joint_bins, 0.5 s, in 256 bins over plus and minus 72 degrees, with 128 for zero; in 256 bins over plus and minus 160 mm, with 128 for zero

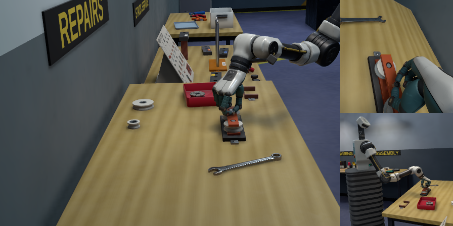R joints 16 20 90 22 -69 -4, 527 -347 47, -1 0 -100, 100 6 -1, 4, tips 18 33 106, 19 60 108, 6 43 69, -10 40 61, -21 39 55. Torso joints 441. Base. Camera 1541 540 534, -62 -71 -33, -75 66 -4

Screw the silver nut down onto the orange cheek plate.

139 103 107 50 108 228 0 128 128 128 128 128 128 128 128 124 128 128 126 127 129 126 128 128 128 128
